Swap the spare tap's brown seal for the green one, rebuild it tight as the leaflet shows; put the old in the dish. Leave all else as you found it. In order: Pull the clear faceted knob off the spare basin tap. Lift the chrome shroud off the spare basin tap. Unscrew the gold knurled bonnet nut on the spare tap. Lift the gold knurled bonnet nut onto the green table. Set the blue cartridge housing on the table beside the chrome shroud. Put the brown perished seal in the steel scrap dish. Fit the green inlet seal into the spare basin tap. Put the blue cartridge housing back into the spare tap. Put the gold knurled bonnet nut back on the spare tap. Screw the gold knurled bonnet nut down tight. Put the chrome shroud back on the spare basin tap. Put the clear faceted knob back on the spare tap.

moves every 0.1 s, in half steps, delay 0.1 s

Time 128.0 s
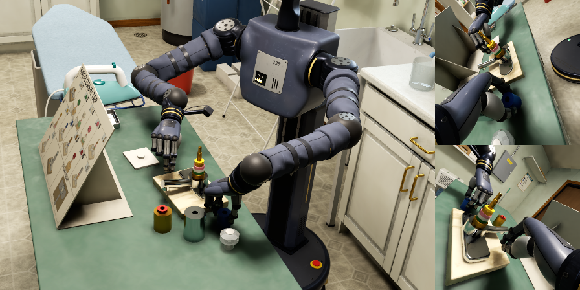C531 R480719583496586450493450414000t515541624i524551625m507550626r490541561l478540555e448705700 L518726541500600500567500426032t515480625i524432626m507432626r490459566l478461559e591676570

Lt500493498i500504499m500502499r500500499
L500500500t501487498i499506499m500503499r500500497l500500498
L500498500t501485497i499507498m499505498l501500497
L500486500i499507498r500500497
L500464500t501487497i499508498m500506498r500500497l501499497
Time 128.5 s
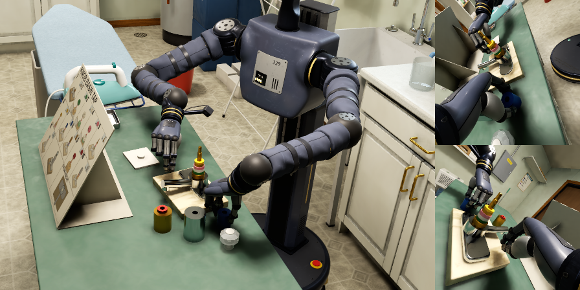C531 R480719582496586450493450414000t515541624i524551625m507550626r490541561l478540555e448705700 L518726541500600500567500426030t515478624i524433626m506432625r490459564l478461558e591676570

L496440507500498500500r500500497
L488416524500494500500r500500497l500500498e514458500
L476404543500488500500r500500497l500500498e517452499
L464408565500480500500e520458499
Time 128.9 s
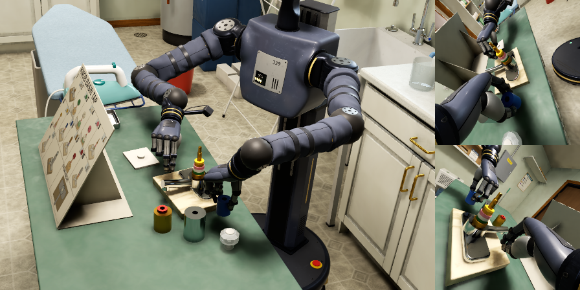C531 R480719582496586450493450414000t515541624i524551625m507550626r490541561l478540555e448705700 L516711544500600500570500428030t515478624i524433626m507432625r490460560l479460554e594668570

L456416582500476500500r500499497l500499498e518462501
L453416585500476500500e514460505
L456420582501476501500e500456506
L459426576501476501500r499499499l500499499
